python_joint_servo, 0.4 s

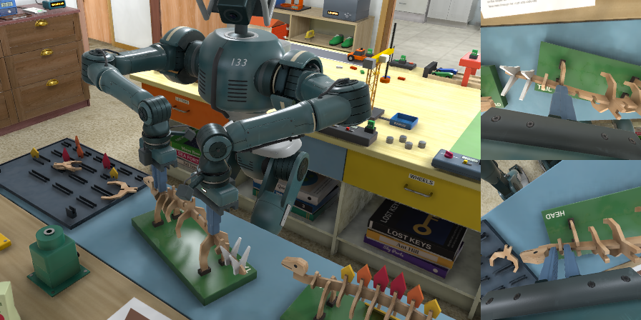R joints 95 7 -96 87 -84 85 -84, 431 42 117, 0 -1 -100, 29 96 -1, 12. L joints 110 48 -116 90 -76 79 21, 506 278 136, 0 -1 -100, -29 -96 1, 0. Torso joints 309. Base. Camera 1121 774 745, -72 -50 -49, -58 81 3
right.servo_j([1.663, 0.121, -1.680, 1.519, -1.470, 1.486, -1.460])
right.gripper.move(0.012)
left.servo_j([1.926, 0.835, -2.024, 1.575, -1.328, 1.384, 0.369])
left.gripper.move(0.000)
torso.move(0.309)
base.move(0.000, 0.000, 0.000)

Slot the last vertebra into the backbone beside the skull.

right.servo_j([1.688, 0.135, -1.659, 1.525, -1.447, 1.511, -1.458])
left.servo_j([1.940, 0.842, -2.017, 1.580, -1.323, 1.405, 0.367])
